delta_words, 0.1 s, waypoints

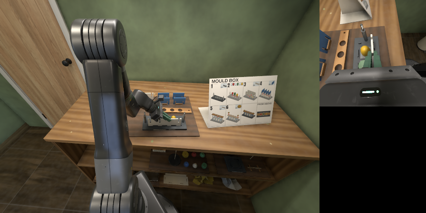R 53 555 509, 73 69 1, 1 0 -100, 5. Base. Head -34 42. Camera 1489, 0 67 74, 100 0 0

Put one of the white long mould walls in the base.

R right 0 tipaway 0 open 12 B500500500
